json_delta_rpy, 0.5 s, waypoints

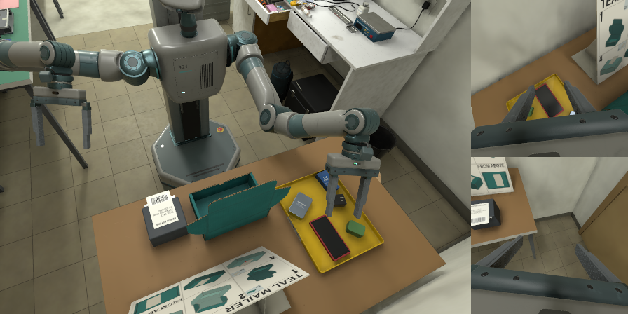R 380 -513 199, 62 -29 -73, -41 -91 1, 128. L 895 176 196, 58 -27 -77, -42 -91 0, 71. Base. Camera 1040 -271 897, -50 28 -82, 39 92 7

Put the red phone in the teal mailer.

{"right": {"position": {"x": 0.7, "y": -0.2, "z": -0.5}, "rotation": {"roll": -0.1, "pitch": 0.0, "yaw": 0.0}}, "left": {"position": {"x": 3.9, "y": 14.2, "z": -91.3}, "rotation": {"roll": -0.2, "pitch": -0.2, "yaw": 20.5}, "grip": 0.68}, "base": {"forward": 0.0, "left": -0.1, "turn_left": 0.0}}
